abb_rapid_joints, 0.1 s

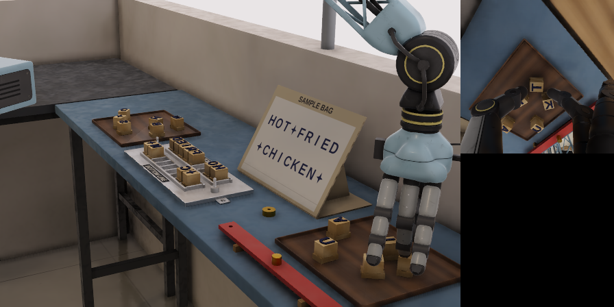R joints 66 61 -15 71 14 51 90, 271 -800 67, -4 0 -100, -99 -12 4, 37, tips 0 -31 176, 30 122 159, 0 30 178, -30 125 157. Torso joints 557. Camera -700 -1039 535, 82 47 -33, 50 -87 0
MoveAbsJ [66.2,60.6,-15.0,71.1,14.2,50.6,90.2], vmax, fine, tool0;
g_MoveTo 37.5;
Set_thumb [0.0,-31.2,175.8];
Set_index [30.3,122.2,159.3];
Set_middle [0.0,29.6,178.0];
Set_ring [-30.3,124.6,157.1];
Set_torso [557.0];

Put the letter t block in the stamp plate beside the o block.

MoveAbsJ [66.2,60.8,-14.8,71.0,14.1,50.4,89.8], vmax, fine, tool0;
g_MoveTo 37.8;
Set_thumb [0.0,-31.8,176.0];
Set_index [30.3,125.4,156.1];
Set_middle [0.0,29.9,178.1];
Set_ring [-30.3,125.2,156.9];
